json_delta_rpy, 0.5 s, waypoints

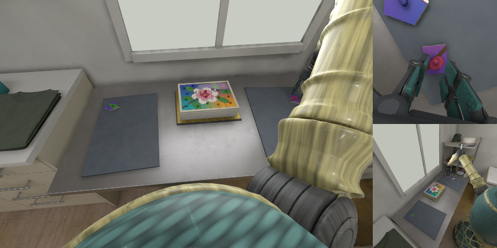R 392 -983 840, -1 -1 -100, 96 30 -1, 31. Base. Head -32 50. Camera 116 -73 1431, 55 -32 -77, -52 -85 -2

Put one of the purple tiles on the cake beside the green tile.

{"arm": {"position": {"x": -0.3, "y": -3.5, "z": -19.6}, "rotation": {"roll": 0.0, "pitch": -0.1, "yaw": 0.0}, "grip": 0.28}, "base": {"forward": 0.0, "left": 0.1, "turn_left": 0.0}}
